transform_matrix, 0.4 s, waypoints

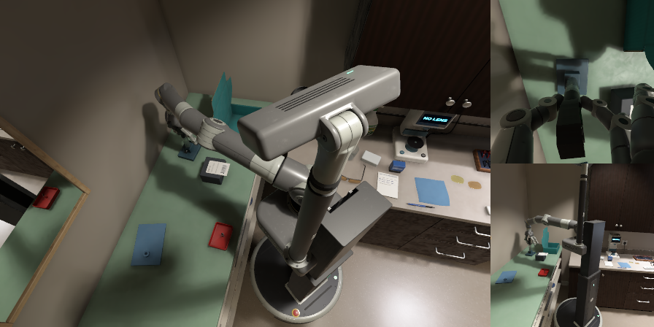R 804 166 1022, 0 0 -100, -85 -52 0, 22, tips 0 -25 175, 30 108 171, 0 21 178, -30 94 176. Base. Camera -179 373 2153, 46 -27 -85, -59 -80 -7
matrix: 0.522 -0.853 0.001 0.804 -0.853 -0.522 0.003 0.166 -0.002 -0.002 -1.000 1.022; gripper: 0.022; thumb: 0.000 -0.025 0.175; index: 0.030 0.108 0.171; middle: 0.000 0.021 0.178; ring: -0.030 0.094 0.176
base: 0.000 0.000 0.000

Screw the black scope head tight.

matrix: 0.302 -0.953 -0.001 0.805 -0.953 -0.302 0.003 0.165 -0.003 0.000 -1.000 1.023; gripper: 0.007; thumb: 0.000 -0.005 0.168; index: 0.030 0.108 0.170; middle: 0.000 -0.007 0.165
